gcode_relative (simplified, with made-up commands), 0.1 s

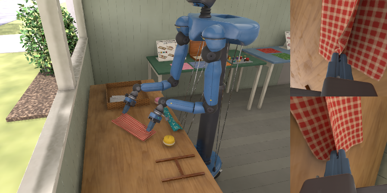R 588 -115 45, 56 32 -76, 66 38 65, 2. L 449 156 45, 56 32 -76, -66 -38 -65, 2. Base. Camera 714 1256 929, -19 -86 -48, -97 22 -2

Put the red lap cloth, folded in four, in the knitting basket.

T1 G91 G1 X-1.5 Y-1.4 Z-2.2 A-0.1 B0.5 C0.0 S3.6
T2 G91 G1 X-0.7 Y-0.7 Z-1.9 A0.0 B0.0 C0.0 S3.4
